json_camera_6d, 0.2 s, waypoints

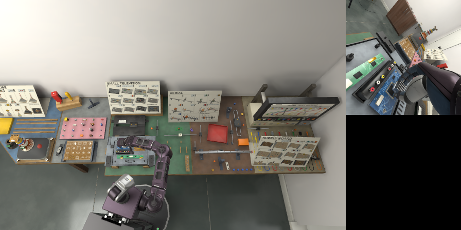R -377 227 1659, -2 19 98, -100 1 -2, 19, tips 13 25 104, 20 56 105, 5 56 105, -9 36 47, -18 35 43. Base. Camera 2472, 1 -43 -90
{"arm": {"position": [-0.377, 0.227, 1.659], "rotation": [0.014, 0.981, -0.191, -1.000, 0.011, -0.019], "gripper": 0.019, "thumb": [0.013, 0.025, 0.104], "index": [0.020, 0.056, 0.105], "middle": [0.005, 0.056, 0.105], "ring": [-0.009, 0.036, 0.047], "little": [-0.018, 0.035, 0.043]}, "base": [0.000, 0.000, 0.000]}

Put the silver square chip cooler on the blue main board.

{"arm": {"position": [-0.377, 0.229, 1.663], "rotation": [0.012, 0.982, -0.188, -1.000, 0.008, -0.020], "gripper": 0.004, "thumb": [0.014, 0.042, 0.098], "index": [0.018, 0.048, 0.103], "middle": [0.004, 0.047, 0.102], "ring": [-0.009, 0.036, 0.047], "little": [-0.018, 0.035, 0.043]}, "base": [0.000, 0.000, 0.000]}
